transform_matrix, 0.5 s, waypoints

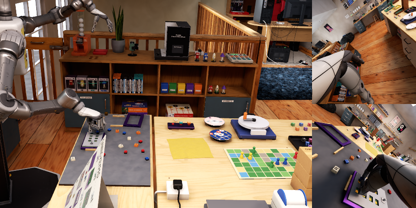R 432 -462 41, 13 -14 -98, 90 -39 17, 1, tips 18 39 122, 19 63 124, 7 49 68, -11 46 61. L 618 213 439, 0 0 -100, -100 0 0, 104, tips 9 10 133, 25 -112 135, 6 -113 135, -11 -113 131. Base. Camera 142 -1939 804, 35 86 -37, 93 -37 4
right matrix: 0.408 0.904 0.127 0.432 0.910 -0.391 -0.136 -0.462 -0.074 0.171 -0.983 0.041; gripper: 0.001; thumb: 0.018 0.039 0.122; index: 0.019 0.063 0.124; middle: 0.007 0.049 0.068; ring: -0.011 0.046 0.061
left matrix: 0.000 -1.000 -0.001 0.618 -1.000 0.000 0.001 0.213 -0.001 0.001 -1.000 0.439; gripper: 0.104; thumb: 0.009 0.010 0.133; index: 0.025 -0.112 0.135; middle: 0.006 -0.113 0.135; ring: -0.011 -0.113 0.131
base: 0.000 0.000 0.000

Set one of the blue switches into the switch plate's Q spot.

right matrix: 0.400 0.908 0.127 0.430 0.914 -0.384 -0.135 -0.462 -0.073 0.170 -0.983 0.035; thumb: 0.019 0.046 0.120; index: 0.020 0.056 0.121
left matrix: 0.000 -1.000 -0.001 0.618 -1.000 0.000 0.001 0.214 -0.001 0.001 -1.000 0.439
